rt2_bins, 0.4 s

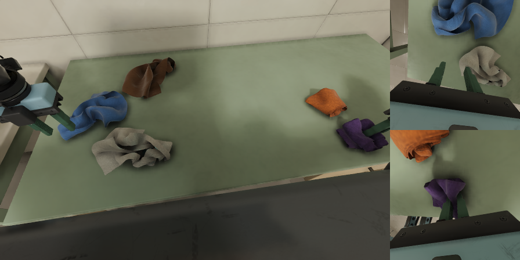R 373 -617 831, 0 28 -96, 0 -96 -28, 11. L 456 306 933, 0 0 -100, 11 -99 0, 45. Base. Head -8 58. Camera 188 -9 1279, 52 -7 -85, -14 -99 0

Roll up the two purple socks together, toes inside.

0 128 134 138 90 129 129 242 128 128 128 128 128 128 151 128 128 128 128 128
